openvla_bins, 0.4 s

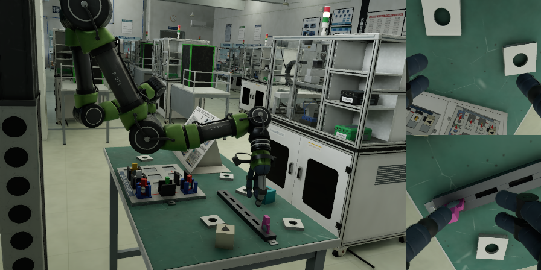R 163 191 1045, -8 97 25, -12 -26 96, 41, tips 0 -29 145, 12 29 147, -12 28 147. L -271 -28 1697, -7 97 24, -53 -24 82, 85, tips 0 51 146, 12 -51 146, -12 -51 147. Base. Camera 530, 7 -97 -24

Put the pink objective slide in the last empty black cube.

145 148 119 126 143 133 83 128 128 128 128 128 128 128 128 128 128 128 128 128 128 128 171 128 128 128 128 128 128 128 128 128 128 128 128
